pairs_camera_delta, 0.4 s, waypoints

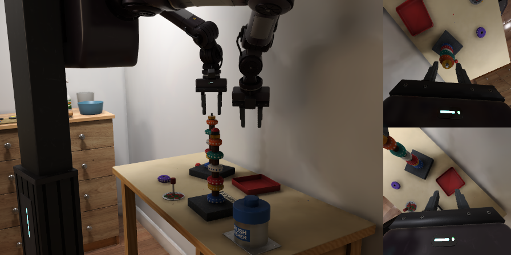R 191 -14 1180, 10 84 54, 98 3 -22, 40. L 74 -59 1359, 2 98 19, -99 -1 14, 44. Base. Camera 1214, -2 -98 -20

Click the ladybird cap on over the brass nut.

R: position x=-1 y=+0 z=+0 rotation rx=-0.1 ry=+0.0 rz=+0.1 | L: position x=-7 y=-32 z=+4 rotation rx=-0.1 ry=-8.1 rz=-1.6 | base forward=+0 left=+0 turn_left=+0.0
